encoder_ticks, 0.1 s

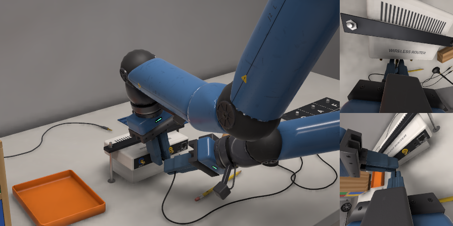R joints -43 3 70 -53 -17 105, 511 115 60, 79 41 -45, 3 -76 -64, 3. L joints -5 18 73 15 -90 7, 547 118 72, 1 -26 -96, 3 -96 26, 13. Torso joints 785. Camera -247 749 611, 71 -59 -39, -63 -78 3
1556,2082,2846,1441,1850,3246,3,1993,2255,2883,2220,1026,2128,13,785

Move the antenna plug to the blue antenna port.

1553,2079,2848,1435,1847,3252,0,2040,2249,2864,2328,1042,2073,13,785
